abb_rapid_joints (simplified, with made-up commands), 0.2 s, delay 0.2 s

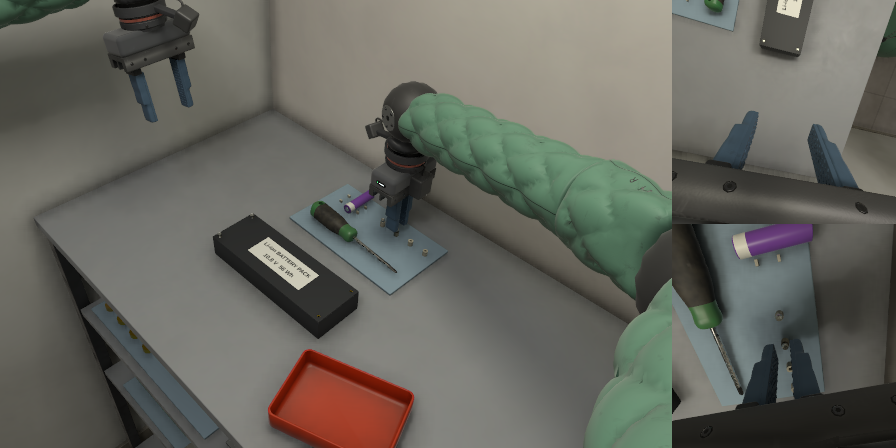R joints 72 31 -87 64 78 -76 -21, 965 -255 41, 0 0 -100, 81 -59 0, 14. L joints 76 26 -76 70 87 -91 -83, 945 107 228, -11 -16 -98, -81 59 -1, 52. Torso joints 843. Base. Camera 208 -237 698, 74 8 -67, 14 -99 4
T_ROB_R: MoveAbsJ [71.5,31.2,-87.4,63.7,78.5,-76.3,-20.5], v10, fine, tool0;
T_ROB_R: g_MoveTo 14.5;
T_ROB_L: MoveAbsJ [76.3,26.3,-75.6,70.5,86.6,-91.3,-83.4], v10, fine, tool0;
T_ROB_L: g_MoveTo 52.4;
Set_torso [843.3];
Set_base [0.0,0.0,0.0];

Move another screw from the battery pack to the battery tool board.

T_ROB_R: MoveAbsJ [73.8,30.0,-87.9,67.3,78.9,-78.6,-15.8], v300, fine, tool0;
T_ROB_L: MoveAbsJ [76.3,26.3,-75.6,70.4,86.6,-91.4,-83.5], v10, fine, tool0;
